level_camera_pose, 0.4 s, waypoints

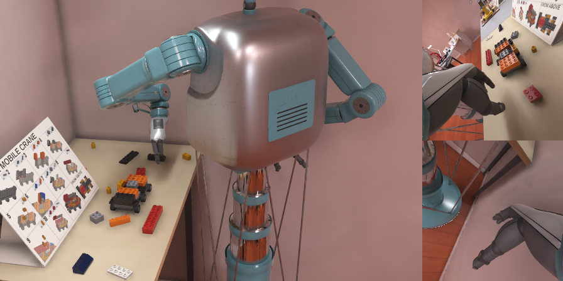R 292 994 1750, 41 91 -4, -78 38 50, 96, tips 15 -12 123, 21 106 124, 4 106 125. L -196 899 1663, 0 100 1, -11 -1 99, 28, tips 15 -17 124, 15 -77 125, 6 -44 74. Base. Camera 982, 0 45 89, 100 1 0
R573748687541591496422538550096t500500500i500500500m500500500 L451725666500600501489499599028t500500500i500500500m500500500 B500500500

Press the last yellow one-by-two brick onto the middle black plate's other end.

L458726673500600501551499586028
